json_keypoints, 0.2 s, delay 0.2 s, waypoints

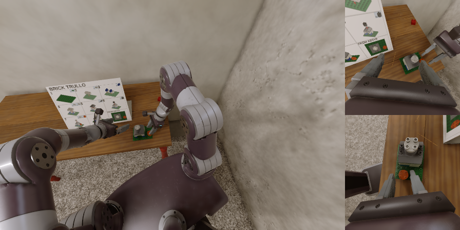R 393 -108 66, 7 53 -85, 99 -14 0, 41. L 452 36 179, 43 -58 -69, -80 -60 0, 94. Base. Camera 2 -36 789, 48 -28 -83, -51 -86 0
{"right": {"points": [384.7, -171.2, 167.7, 362.9, -103.8, 66.1, 423.6, -112.3, 65.9]}, "left": {"points": [399.9, 104.6, 262.1, 406.4, 1.2, 179.0, 497.3, 70.0, 178.6]}, "base": [0.0, 0.0, 0.000]}

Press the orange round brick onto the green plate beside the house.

{"right": {"points": [376.7, -223.5, 238.3, 354.5, -157.1, 136.1, 415.1, -165.4, 135.9]}, "left": {"points": [399.8, 104.2, 261.9, 406.5, 1.0, 178.6, 497.3, 69.8, 178.5]}, "base": [0.2, 0.2, 0.000]}
